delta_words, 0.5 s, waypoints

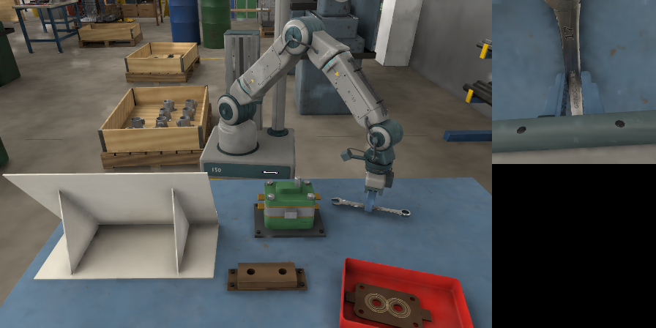R 350 610 797, -1 100 0, 36 0 93, 16. Base. Camera 635, -1 51 86, 100 1 0

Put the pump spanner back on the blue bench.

R down 11 tipaway 0 close 16 B500500500
